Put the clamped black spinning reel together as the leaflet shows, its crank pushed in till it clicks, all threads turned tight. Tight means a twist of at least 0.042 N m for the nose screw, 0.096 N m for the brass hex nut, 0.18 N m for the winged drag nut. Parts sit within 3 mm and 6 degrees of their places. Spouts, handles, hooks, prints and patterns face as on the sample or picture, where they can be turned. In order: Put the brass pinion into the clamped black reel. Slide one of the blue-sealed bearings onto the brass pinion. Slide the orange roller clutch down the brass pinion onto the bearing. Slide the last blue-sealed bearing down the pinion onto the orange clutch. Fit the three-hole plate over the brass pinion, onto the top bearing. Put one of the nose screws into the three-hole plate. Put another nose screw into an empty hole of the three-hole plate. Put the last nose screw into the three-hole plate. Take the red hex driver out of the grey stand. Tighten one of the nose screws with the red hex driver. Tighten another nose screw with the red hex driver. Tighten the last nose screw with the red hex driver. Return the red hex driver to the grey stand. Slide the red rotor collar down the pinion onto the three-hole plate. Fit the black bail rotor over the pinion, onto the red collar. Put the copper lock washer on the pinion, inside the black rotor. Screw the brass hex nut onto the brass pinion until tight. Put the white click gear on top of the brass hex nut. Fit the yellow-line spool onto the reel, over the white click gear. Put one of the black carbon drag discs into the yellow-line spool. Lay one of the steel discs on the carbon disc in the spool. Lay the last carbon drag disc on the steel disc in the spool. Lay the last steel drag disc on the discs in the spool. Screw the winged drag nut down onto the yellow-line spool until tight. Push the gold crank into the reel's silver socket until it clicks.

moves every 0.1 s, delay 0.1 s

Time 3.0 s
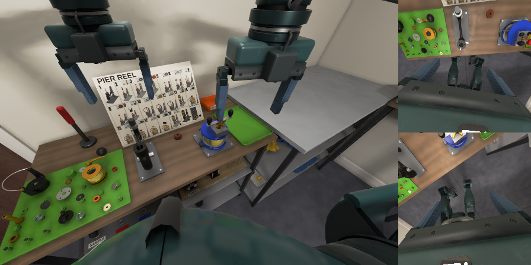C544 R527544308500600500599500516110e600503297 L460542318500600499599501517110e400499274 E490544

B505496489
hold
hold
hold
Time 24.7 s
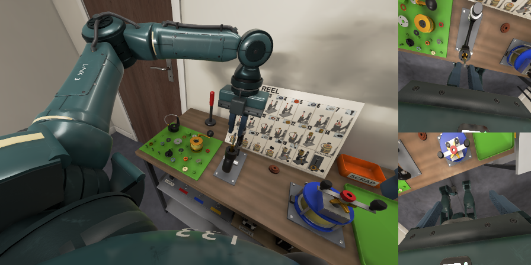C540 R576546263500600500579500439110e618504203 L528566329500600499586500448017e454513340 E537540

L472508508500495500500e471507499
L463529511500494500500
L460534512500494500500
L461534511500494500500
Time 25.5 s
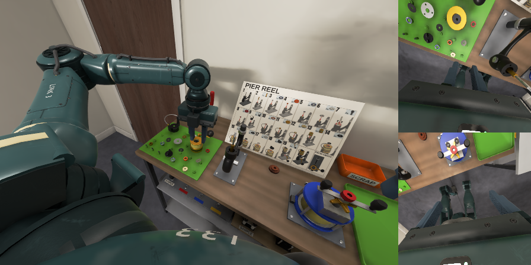C540 R576546263500600500579500439110e618504203 L499585338499600500593500464030e426526337 E537540

L460534511500495500500
L461533511500494500500
L462532511500494501500
L469530509500495501500
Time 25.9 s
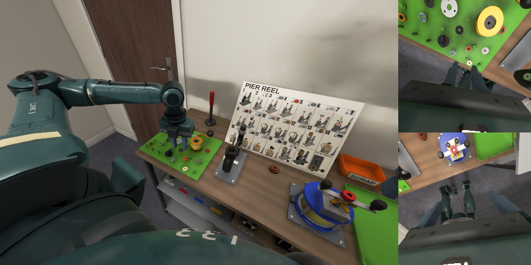C540 R576546263500600500579500439110e618504203 L481600343500600499596500472030e410537329 E537540

L480526505
L490517502501499500500
L497507501
hold
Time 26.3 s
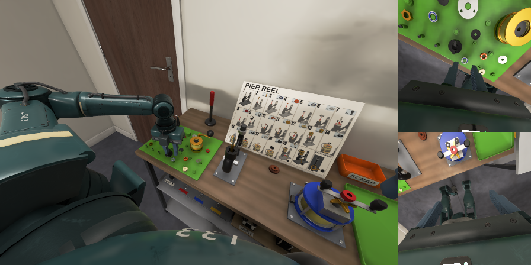C540 R576546263500600500579500439110e618504203 L473610345499600500597500476030e403541323 E537540

hold
hold
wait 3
L500509500
L500518501
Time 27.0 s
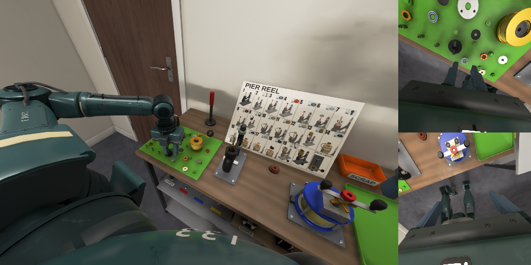C540 R576546263500600500579500439110e618504203 L474610345499600500597501476030e403541323 E537540

L500521501
L500519500
L500514500
L500509500499500500500
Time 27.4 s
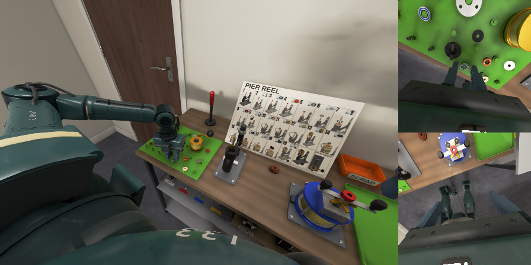C540 R576546263500600500579500439110e618504203 L474619345499600500597501476030e405542325 E537540

L500504500
hold
hold
L500500500500500500470
hold
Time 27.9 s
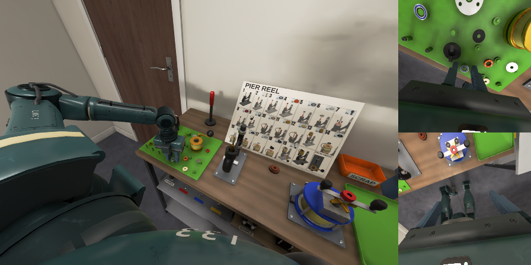C540 R576546263500600500579500439110e618504203 L474620345499600499597500476030e406542325 E537540

hold
hold
hold
hold
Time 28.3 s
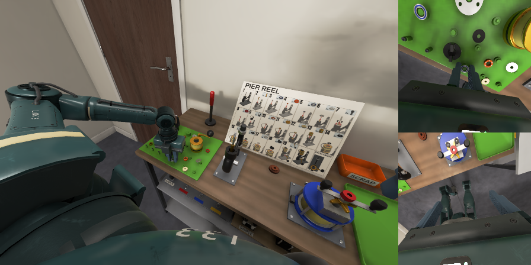C540 R576546263500600500579500439110e618504203 L474620345499600499597500476017e406542325 E537540

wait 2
L501487500
L504474499
L515467495
L526465492500500500500
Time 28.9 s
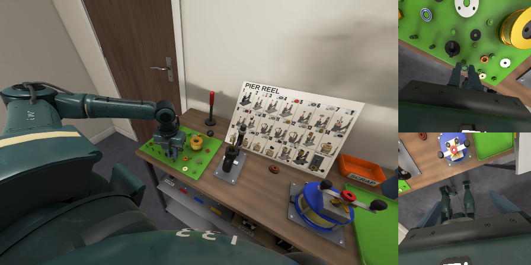C540 R576546263500600500579500439110e618504203 L475613345499600499597500476017e405541325 E537540

L531464492
L533464491e524480518
L533465491e528479518
L532464491e529481516
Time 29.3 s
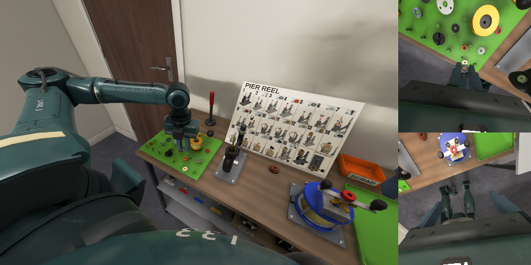C540 R576546263500600500579500439110e618504203 L489597341499600500597500476017e413536331 E537540

L532465491e529481514
L532465491e530477511
L532465491e530476509
L533464491e532479508
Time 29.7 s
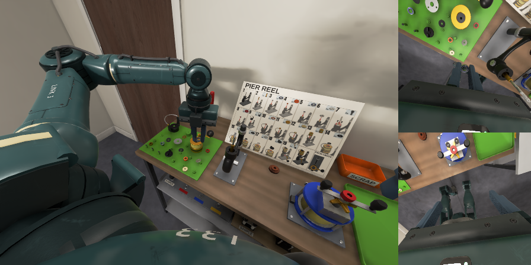C540 R576546263500600500579500439110e618504203 L503581337499600499597501476017e426526337 E537540

L533464491e533479506
L533466491e533478503
L536474490
L539484489
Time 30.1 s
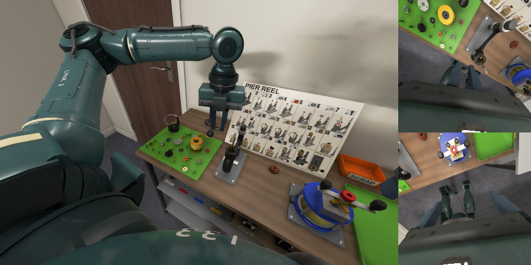C540 R576546263500600500579500439110e618504203 L518566333499600499597501476017e441516340 E537540

L530498492
L518508495
L507508498
hold
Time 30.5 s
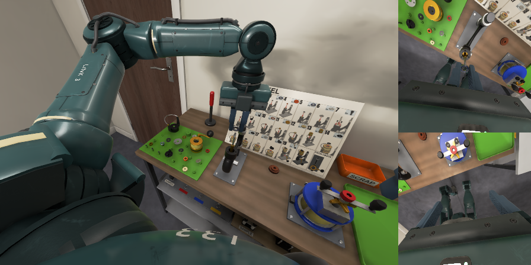C540 R576546263500600500579500439110e618504203 L529566329499600499597501476017e455513341 E537540

hold
hold
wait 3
L500507500501500500500
L500515500
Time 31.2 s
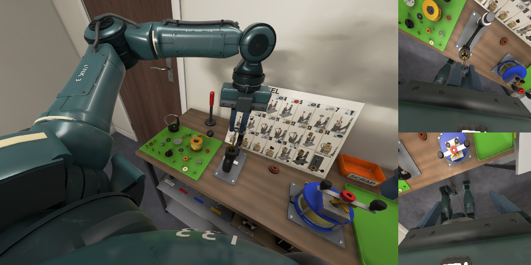C540 R576546263500600500579500439110e618504203 L529566329499600499597500476017e455513341 E537540

L500522500
L500525500
L500524500e501506502
L500519500
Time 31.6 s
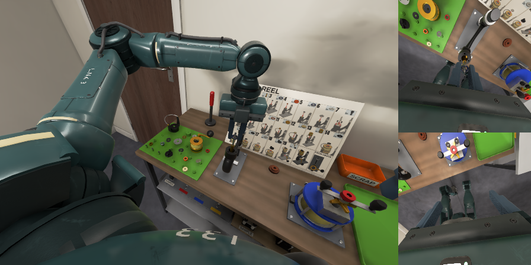C540 R576546263500600500579500439110e618505203 L529575329499600500597501476017e455517342 E537540

L500510500
hold
hold
hold
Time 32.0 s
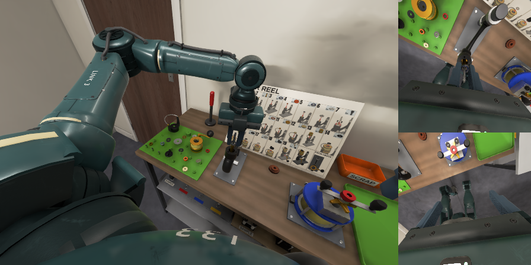C540 R576546263500600500579500439110e618504203 L529580329499600500597501476017e456518342 E537540

L500501500
hold
L500502500
L500504500
L500506499
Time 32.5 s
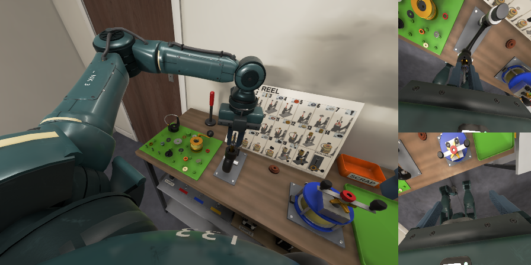C540 R576546263500600500579500439110e618504203 L529581329499600500597501476017e456518342 E537540

L500505500
L500505500
L500505500
L500505500
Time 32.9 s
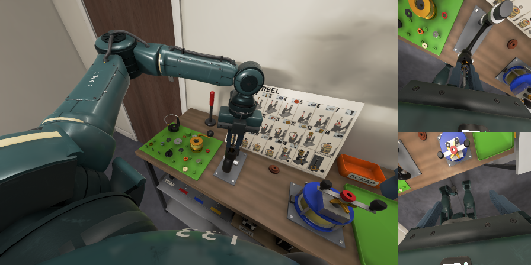C540 R576546263500600500579500439110e618504203 L529583329499600500597501476017e456519343 E537540

L500505500
L500506500
L500506500
L500505500
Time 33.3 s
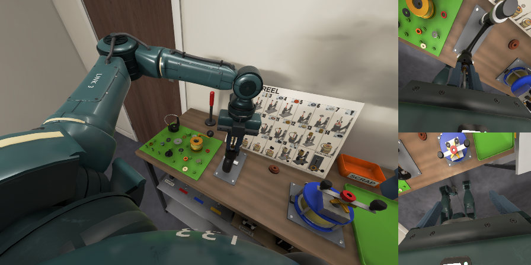C540 R576546263500600500579500439110e618504203 L529586329499600500597501476017e456521343 E537540

L500505500
L500504500
hold
hold
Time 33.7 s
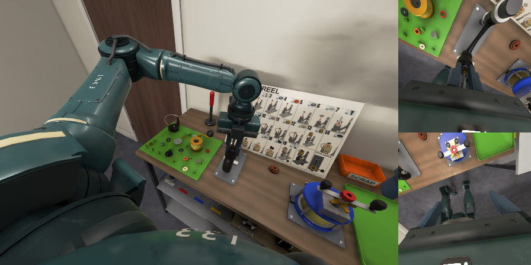C540 R576546263500600500579500439110e618504203 L529587329499600500597501476017e456521343 E537540

L500501500500501500510
L500501500500501500509
hold
hold
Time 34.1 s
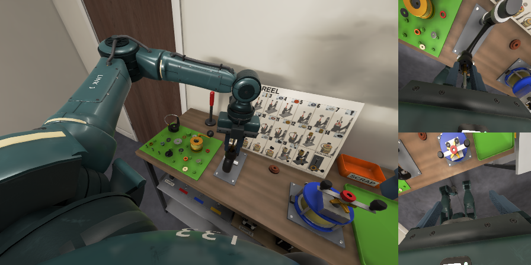C540 R576546263500600500579500439110e618504203 L529587329500600500597500475026e456522343 E537540

L500494500
L500481500
L500467500
L500460500
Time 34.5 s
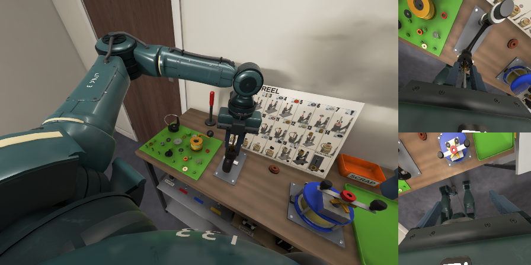C540 R576546263500600500579500439110e618504203 L529582329500600500597500475026e456520343 E537540

L500458500500501500500e498481493
L500457500500504500500e499479492
L490465504500509500503e489489495
L472484512500515500500e472505499
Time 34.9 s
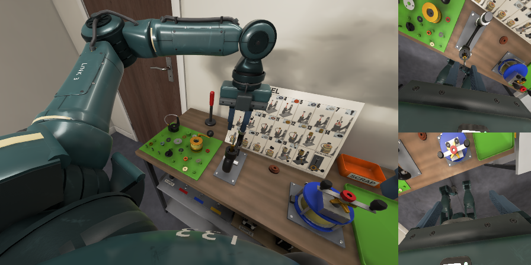C540 R576546263500600500579500439110e617505203 L528563330500600500596500471026e454512340 E537540

L463507516500518500500e463515500
L465527515500518500500
L470537513500517501500
L472541513500518501500
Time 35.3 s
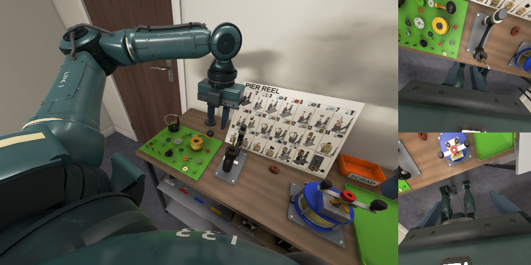C540 R576546263500600500579500439110e618504203 L514568336500600500585500447029e440518340 E537540

L472542512500518500500
L472542512500518500500
L472542512500518500500
L472541512500517500500e476516490
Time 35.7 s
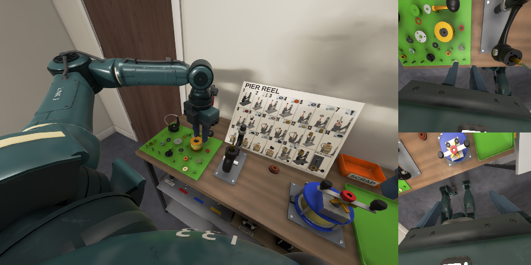C540 R576546263500600500579500439110e618504203 L501587342500600500567500426029e428529339 E537540

L473540512500517500500
L473540512500517500500
L477536510500514501500
L486528506501509500500
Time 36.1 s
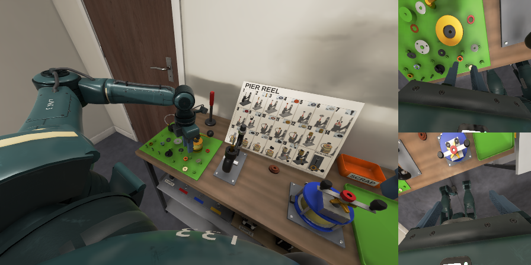C540 R576546263500600500579500439110e618504203 L489605347500600499546499411029e417537334 E537540

L494518502501504500500
hold
L500501500
L501500500500500500500
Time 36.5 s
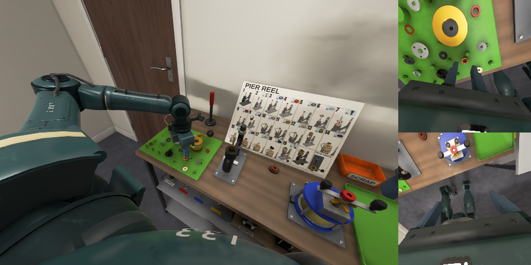C540 R576546263500600500579500439110e618504203 L487611348500600500540500409029e415539333 E537540

hold
hold
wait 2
L500508501
L500517501
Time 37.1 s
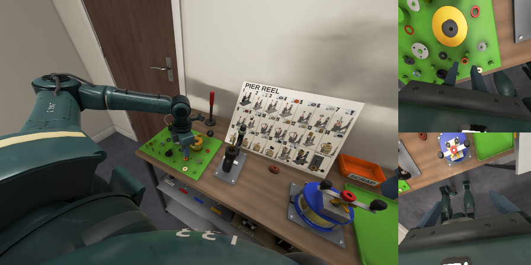C540 R576546263500600500579500439110e618504203 L487612348500600500540500408029e415539333 E537540

L500521500
L500519500
L500514500
L500509500
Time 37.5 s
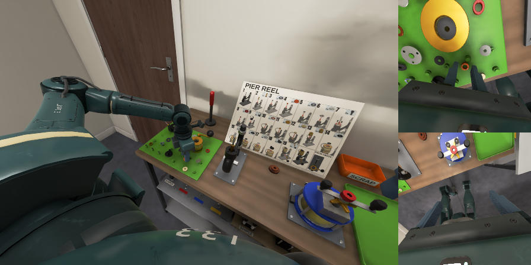C540 R576546263500600500579500439110e618504203 L487620348500600500540500409029e417541334 E537540

L500504500
hold
hold
L500500500500500500470
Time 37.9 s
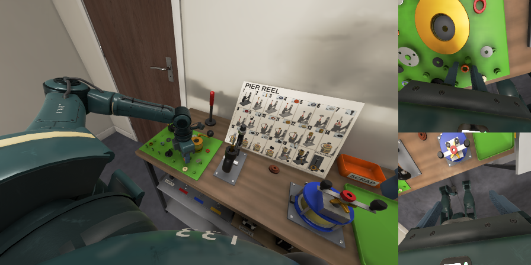C540 R576546263500600500579500439110e618504203 L487622348500600500540500409029e418542334 E537540

hold
hold
hold
hold
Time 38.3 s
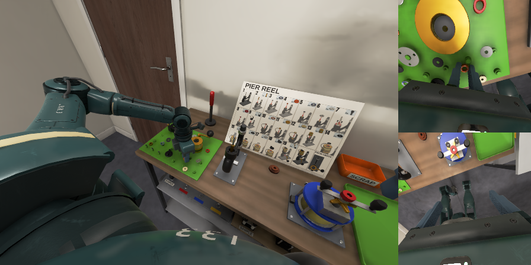C540 R576546263500600500579500439110e618504203 L487622348500600500540500409017e418542334 E537540

hold
L501486499
L504472498
L513463494e504487502
L522459491
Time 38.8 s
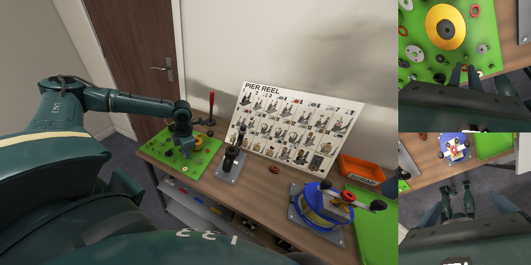C540 R576546263500600500579500439110e618504203 L489614347500600500540500409017e417540334 E537540

L526458489
L526458488
L527457488
L527458489
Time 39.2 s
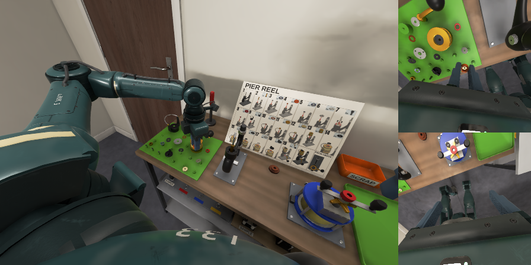C540 R576546263500600500579500439110e618504203 L500595342500600500540500409017e424534337 E537540

L527457489e527478507
L527457488e527475505
L527457488e528476503
L528460488e529478502
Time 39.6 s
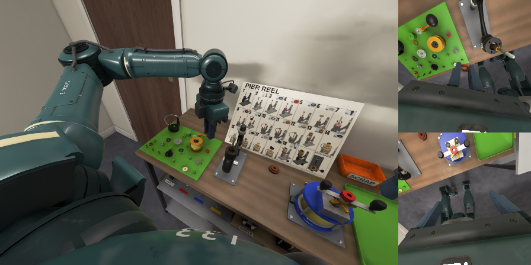C540 R576546263500600500579500439110e618504203 L512576337500600500540500408017e435524340 E537540

L533467486e534479501
L535478485e537482500
L529493488
L519506492
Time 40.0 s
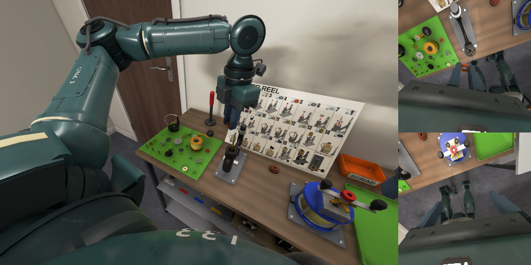C540 R576546263500600500579500439110e617504203 L526563331499600500540500409017e450515341 E537540

L508508497
L502504499
hold
hold
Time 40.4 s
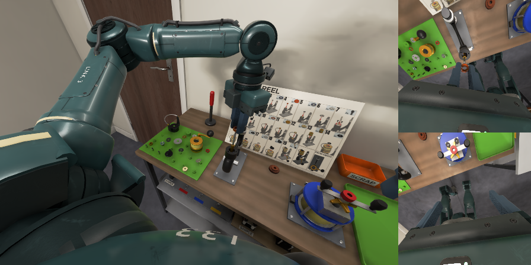C540 R576546263500600500579500439110e618504203 L529565329500600500540500409017e455515341 E537540

hold
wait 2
L500507501500501500500
L500514501
L500521500
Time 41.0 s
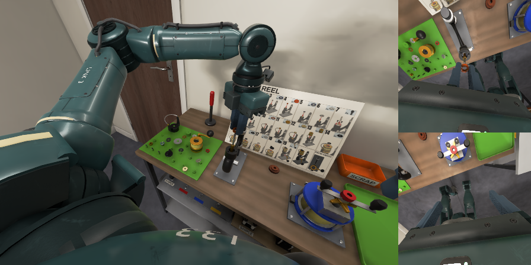C540 R576546263500600500579500439110e618504203 L529567329500600500540500408017e455515341 E537540

L500525500
L500524500
L500519500
L500510500
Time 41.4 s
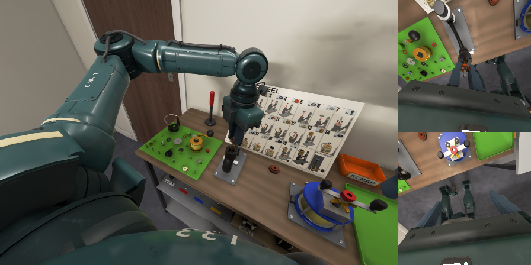C540 R576546263500600500579500439110e618504203 L529578329500600500540500408017e455520343 E537540

L500503500
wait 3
L500501500
L500503500
L500504500
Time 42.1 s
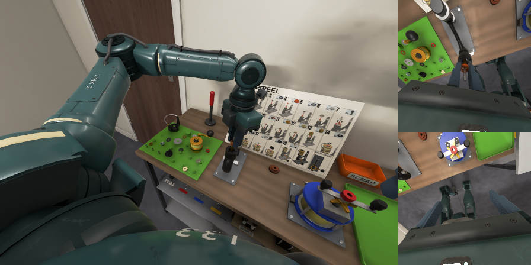C540 R576546263500600500579500439110e618504203 L529579329500600500540500408017e455521343 E537540

L500505500e500499500
L500505500e500499500
L500505500e501500500
L500507500
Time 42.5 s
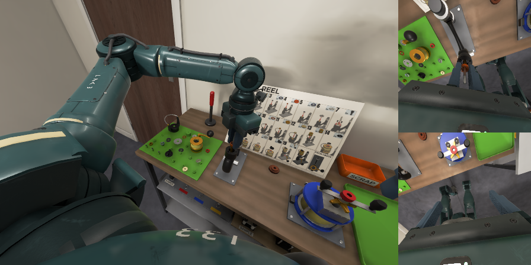C540 R576546263500600500579500439110e618504203 L529581329500600500540500408017e455521343 E537540

L500500500
hold
hold
hold
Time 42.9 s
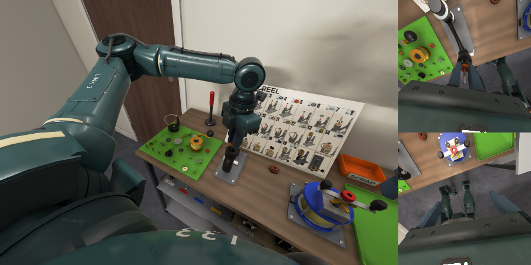C540 R576546263500600500579500439110e617504203 L529581329500600500540500408017e455521343 E537540

hold
hold
L500498500
L500497500
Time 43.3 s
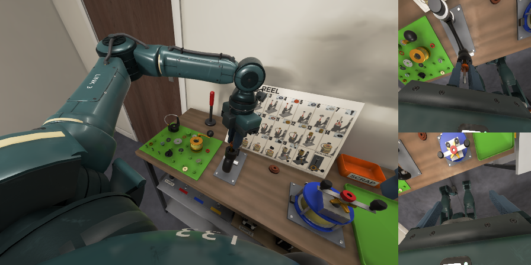C540 R576546263500600500579500439110e618504203 L529581329500600500540500408017e455521343 E537540

L500497500
hold
hold
hold
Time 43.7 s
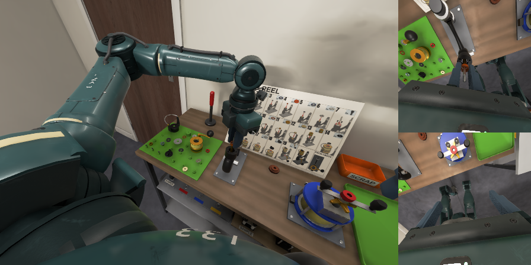C540 R576546263500600500579500439110e618504203 L529580329500600500540500408017e455521343 E537540

hold
L500501501500499500500
L500503501
L500505500
L500505500
L500505500
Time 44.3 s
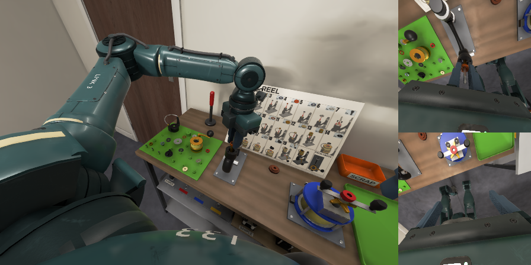C540 R576546263500600500579500439110e618504203 L529581329500600500540500409017e455521343 E537540

L500508500
L500500500
hold
hold
